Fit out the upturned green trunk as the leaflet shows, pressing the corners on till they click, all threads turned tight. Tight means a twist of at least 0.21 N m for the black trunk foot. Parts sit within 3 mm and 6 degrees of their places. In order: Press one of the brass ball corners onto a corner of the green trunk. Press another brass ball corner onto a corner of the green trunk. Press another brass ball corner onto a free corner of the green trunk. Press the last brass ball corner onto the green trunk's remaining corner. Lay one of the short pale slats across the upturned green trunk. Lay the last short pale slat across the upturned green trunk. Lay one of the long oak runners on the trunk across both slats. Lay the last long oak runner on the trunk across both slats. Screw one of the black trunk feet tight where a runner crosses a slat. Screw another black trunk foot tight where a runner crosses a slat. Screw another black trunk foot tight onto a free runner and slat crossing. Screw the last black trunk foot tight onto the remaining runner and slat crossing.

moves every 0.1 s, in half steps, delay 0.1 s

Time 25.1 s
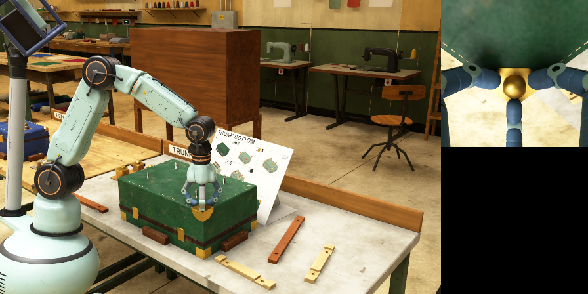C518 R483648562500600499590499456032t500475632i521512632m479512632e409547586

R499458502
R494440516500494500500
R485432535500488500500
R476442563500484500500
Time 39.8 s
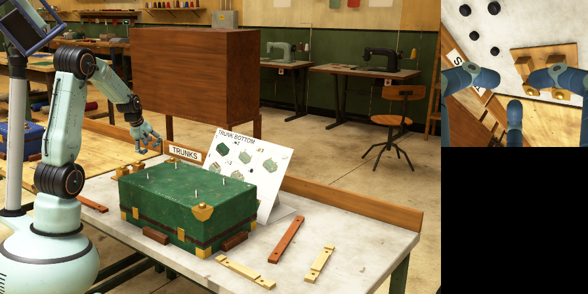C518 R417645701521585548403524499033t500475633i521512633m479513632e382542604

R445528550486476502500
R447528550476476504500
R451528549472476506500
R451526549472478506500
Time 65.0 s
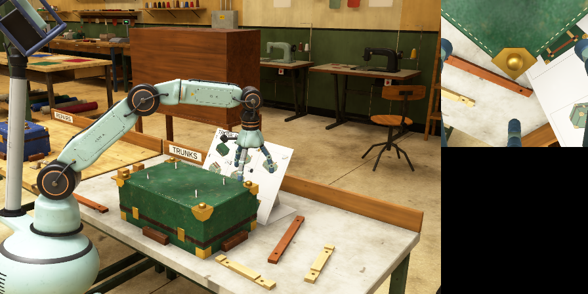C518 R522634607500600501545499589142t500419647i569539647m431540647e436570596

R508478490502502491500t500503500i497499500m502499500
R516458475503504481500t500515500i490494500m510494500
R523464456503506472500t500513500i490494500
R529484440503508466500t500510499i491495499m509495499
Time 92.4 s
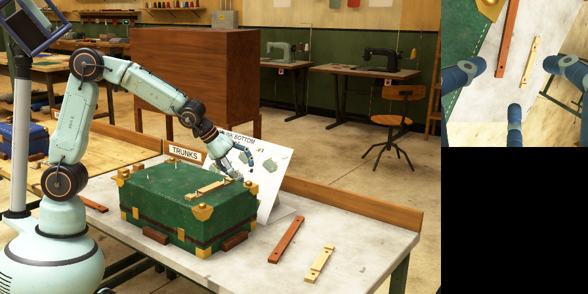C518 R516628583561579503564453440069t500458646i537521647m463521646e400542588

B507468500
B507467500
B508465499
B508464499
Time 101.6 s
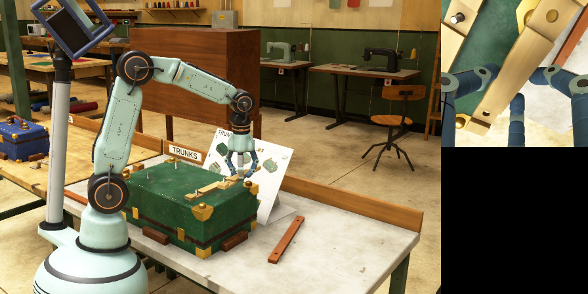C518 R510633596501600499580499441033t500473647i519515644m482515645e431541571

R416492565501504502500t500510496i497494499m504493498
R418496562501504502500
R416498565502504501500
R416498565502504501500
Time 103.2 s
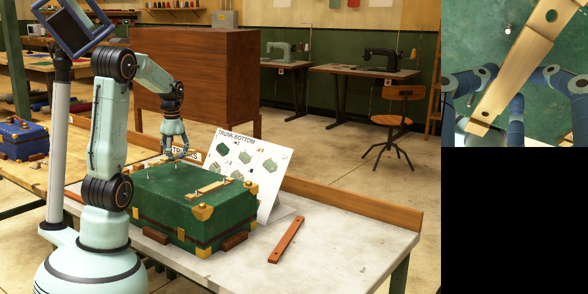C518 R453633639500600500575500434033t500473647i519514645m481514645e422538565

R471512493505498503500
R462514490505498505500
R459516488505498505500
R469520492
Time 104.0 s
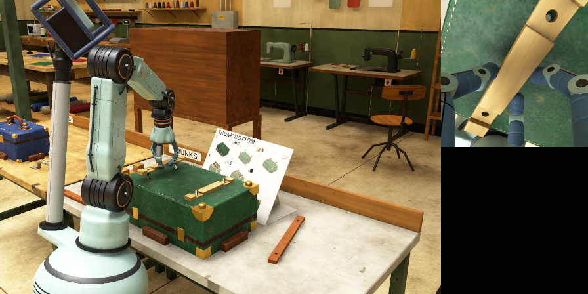C518 R443639636497600504576505435033t500473647i519514645m481514645e421538561

R497506497
hold
R500508500
hold
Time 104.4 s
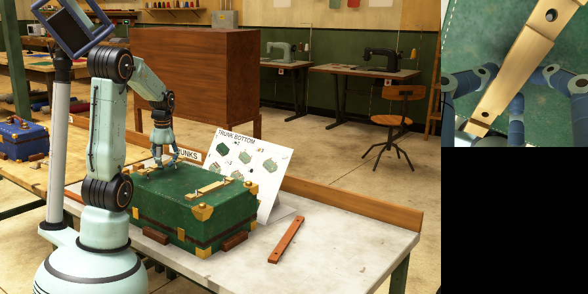C518 R443640636497600505576505435033t500473647i519514645m482514645e421538561

hold
hold
R498506499
R497504497
R495504495
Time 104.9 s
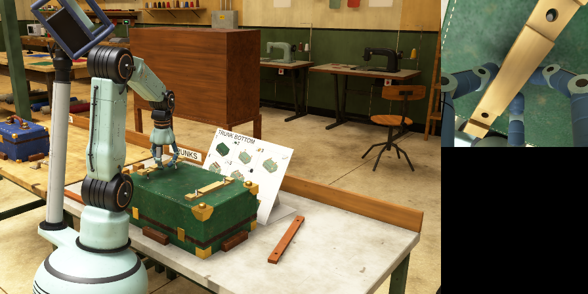C518 R442640636497600504576505435032t500472647i519514644m482514645e421538560

Ri497495498m504495498
R500498500
R503498503
R505500505
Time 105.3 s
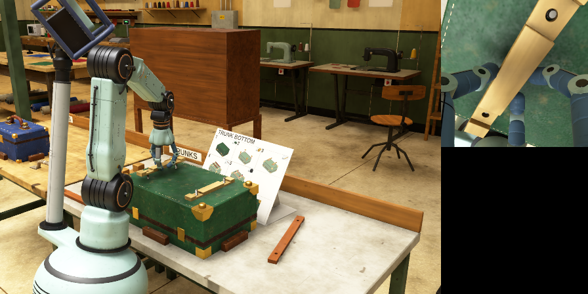C518 R442640636497600504576505435032t500473647i518514644m483514645e421538560

R506500507
hold
R504500505
R503502503
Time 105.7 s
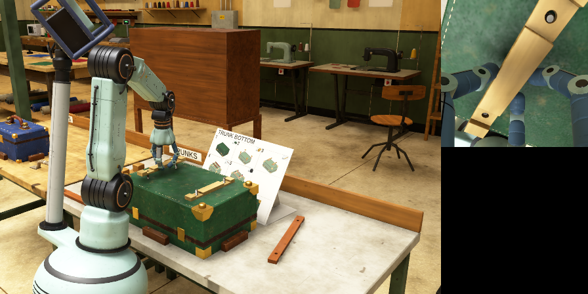C518 R443641636497600504576505435032t500473647i517514644m483514645e421538562

R500504500
R498504499
hold
hold
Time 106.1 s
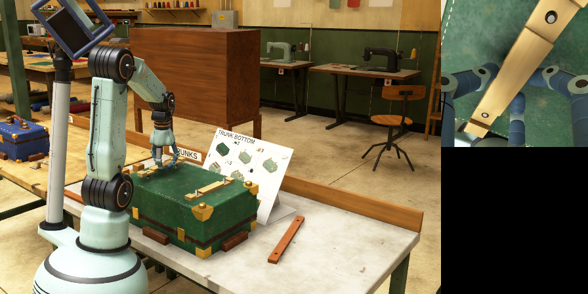C518 R443641636497600504576505435031t500473647i517514644m483514645e421538561

hold
R500510500
R500522500
R500526500
R500522500
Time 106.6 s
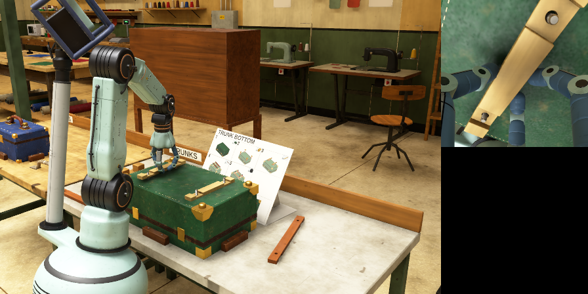C518 R443645636497600504576505435031t500473647i517514644m483514645e422538563

R499512498
hold
hold
R500504500t500505498i499497499m501497499
Rt500499500i499500500m500499500
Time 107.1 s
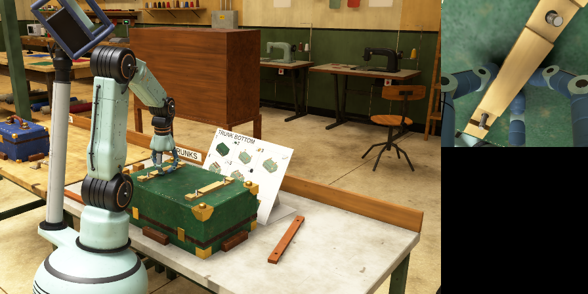C518 R443646636497600504576506435031t500473647i517514644m484514644e422538564

Rt500498500i502501500m498501500
Rt500496500i504502500m496502500
Rt500490500i512505501m487506501
Rt500483500i520507502m479508502
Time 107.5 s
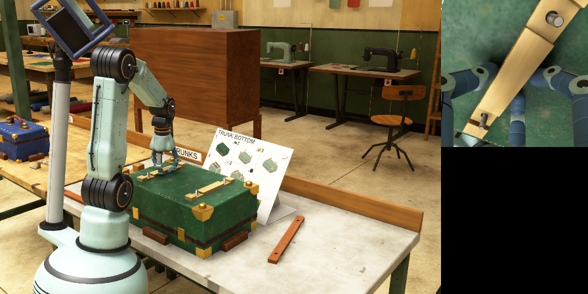C518 R443646636497600505576506435034t500471646i518516644m483515644e422538564

R500502500t500483500i522508503m477508503
Rt500494500i521507502m478507502
Rt500501500i517505502m482506502
R500488500i513504501m486504501
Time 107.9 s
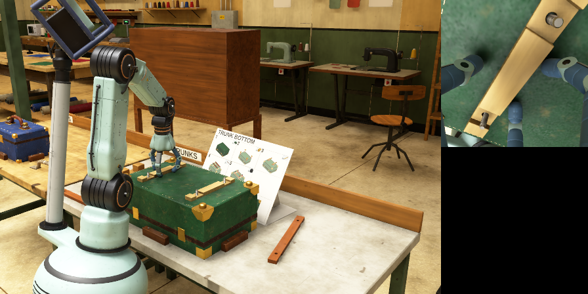C518 R443646636497600504576505435069t500454646i536522645m465521645e422538564

R499464498500498500500t500502500m490503502
R495452495506488498500i496499500m503499501
R485456492510474497500i490497500m510497500
R475466486512468497500i490496500m511496500
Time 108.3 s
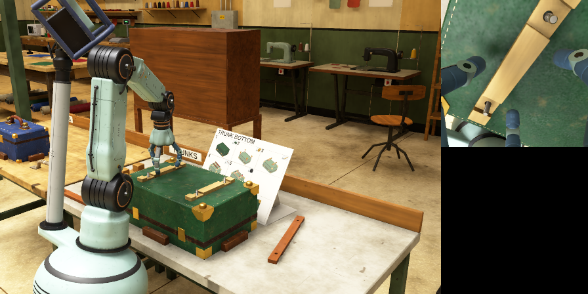C518 R442639636498600506578505438083t500457646i547525646m453525647e420538559

R469478484513466494500i493497500
R463486479513466494500
R461490478511468495500
R461492480511466493500
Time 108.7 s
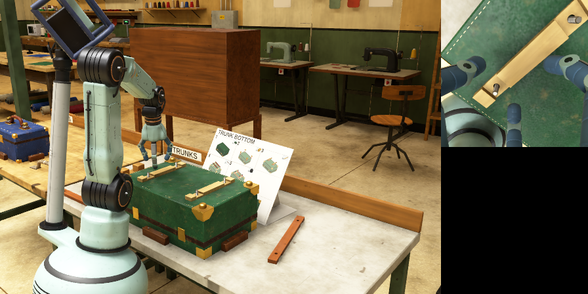C518 R436634632499599515592507460069t500458646i537521647m463521647e417538546

R461492480512466492500
R461490480512468492500
R463490477510468491500
R463490479510468491500
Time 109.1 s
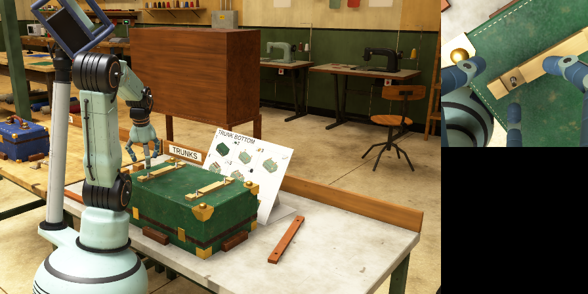C518 R427632628501597524599503485068t500458646i536521647m463521647e418540533

R461488480511468489500
R464488481509470489500
R466488482508474492500
R478492489505484495500
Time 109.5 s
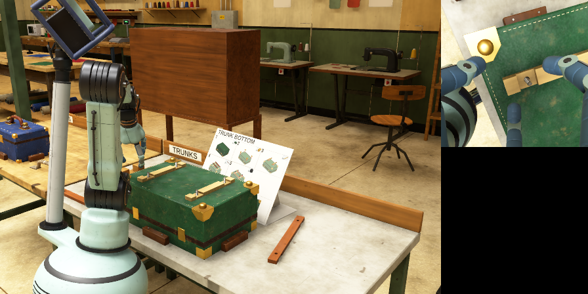C518 R418629623502594533599494512068t500458646i536521647m463521647e428546520

R493496496
hold
hold
B500501500
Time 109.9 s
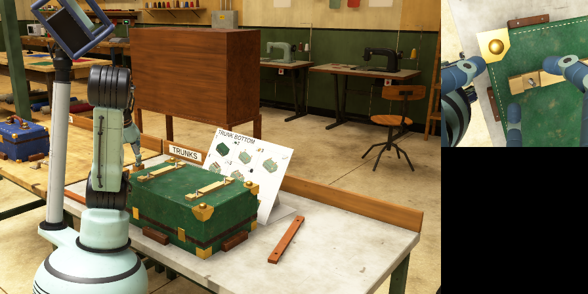C518 R416628622502594534598492516068t500458646i536521647m463521647e430546519

B498504500
B496508500
B494513500
B492518500
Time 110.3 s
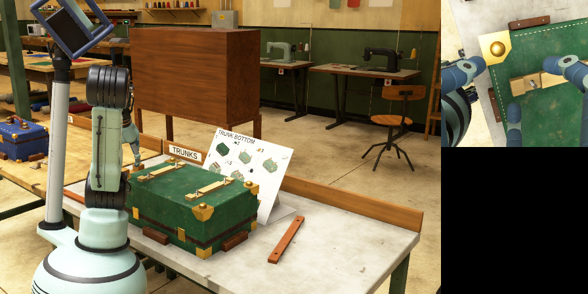C518 R415628622502594534598492516068t500458646i536521647m463521647e428546519

B490522500
B489526500
B487529500
B486531499
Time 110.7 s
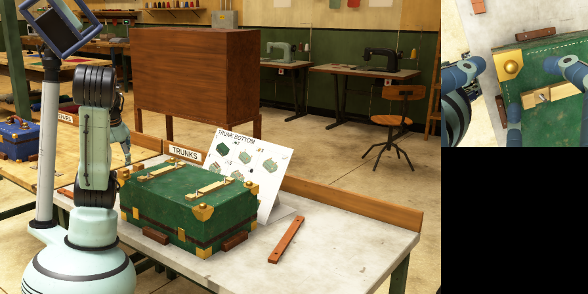C518 R405628625502594534598492516068t500458646i536521647m463521647e418546522

B485534499
B484535500
B484536500
B484537500
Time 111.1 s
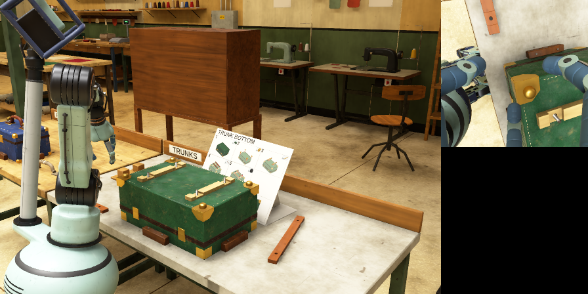C518 R387628631502594534598492516068t500458646i536521647m463521647e398546528

B484536500
B484535500
B485533499
B486532499
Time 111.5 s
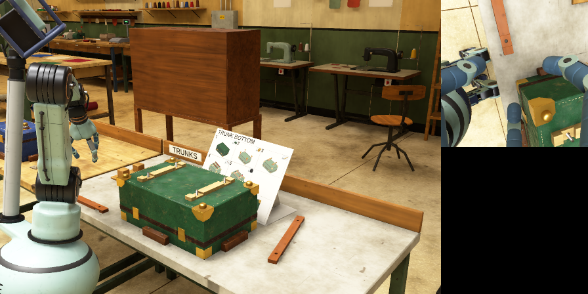C518 R372628636502594534598492516068t500458646i536521647m463521647e385546532

B487529500
B488526500
B490522500
B492518500
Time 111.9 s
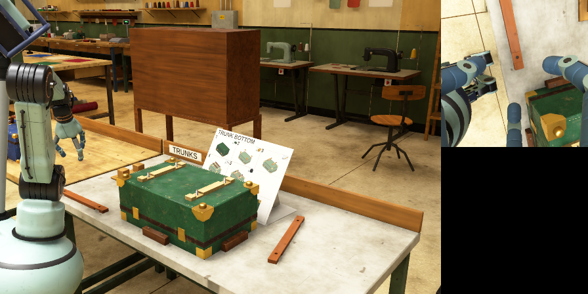C518 R359628640502594534598492516068t500458646i536521647m463521647e372546537

B494513500
R502500499 B496509500
B498504500
hold
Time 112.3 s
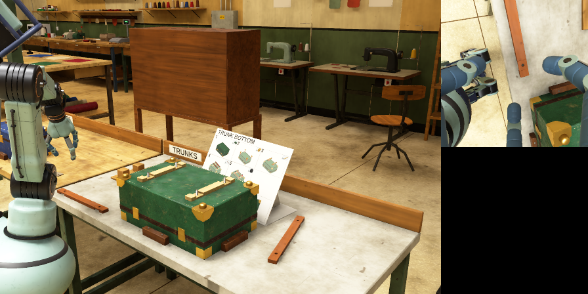C518 R352628642502594534598492516068t500458646i536521647m463521647e365546539

hold
R494516516499494498500
R485532535499486496500
R478546550501478496500
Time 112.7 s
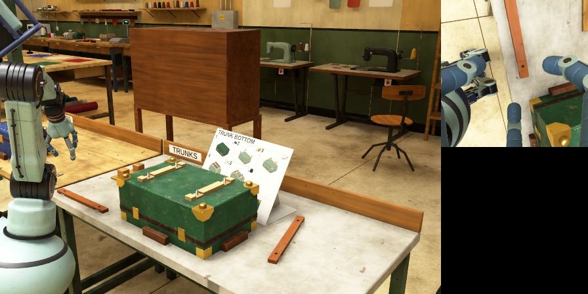C518 R351631644502594534598491519068t500458646i536521647m463521647e365544545

R477554558501472496500
R475558561500468494500
R474560563502466491500
R472562566502466491500
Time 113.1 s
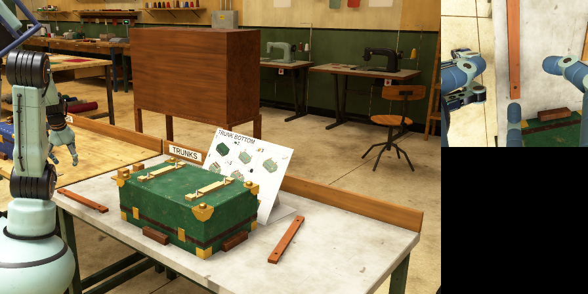C518 R346641655500594534592487537068t500458646i536521647m463521647e363540561

R472560566500468492500
R473556561498470492500
R478550556492472494500
R484540546484476494500
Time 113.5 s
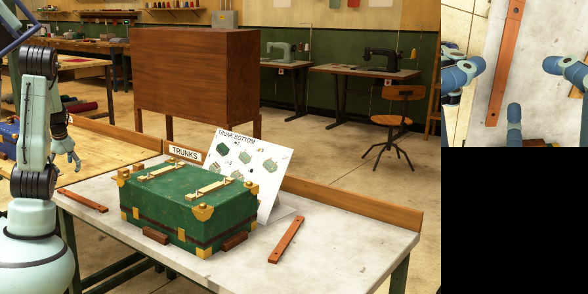C518 R340656671498595531578482560068t500458646i536521647m463521647e359540592

R486532539476482494500
R485530535472484495500
R484530533472484495500
R486528533476486496500
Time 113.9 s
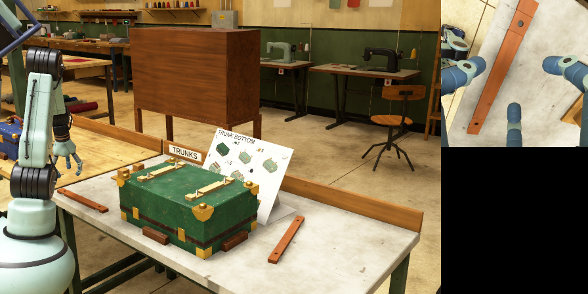C518 R336663679499599512568492573068t500458646i536521647m463521647e355545612

R490526530481488497500
R494516516489494499500
R497506505496498501500
hold
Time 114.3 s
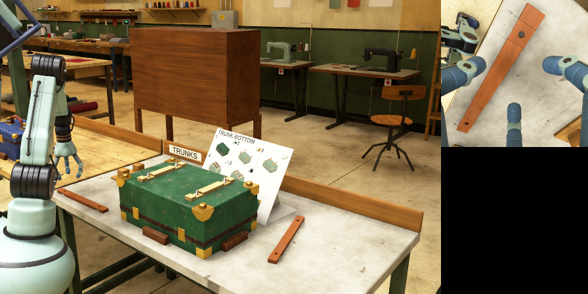C518 R334667684500600500562500578068t500458646i536521647m463521647e353549621

hold
R514510490
R529522477
R540532466500502500500
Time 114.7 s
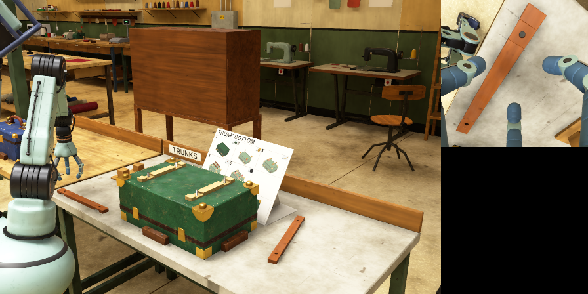C518 R335668683500600500562500579068t500458646i536521647m463521647e353549620

R549540460
R553542458501502498500
R551542459
R542544466500502500500
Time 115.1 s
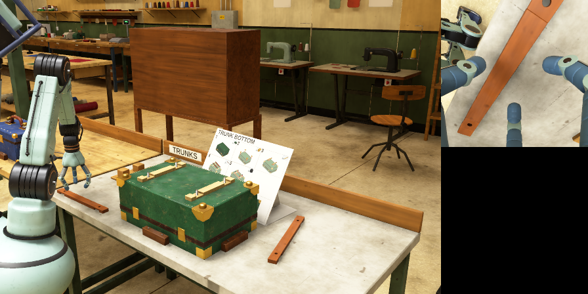C518 R346677675500600500563500578068t500458646i536521647m463521647e357549619

R532546473
R517540485
R505530495
R500514500
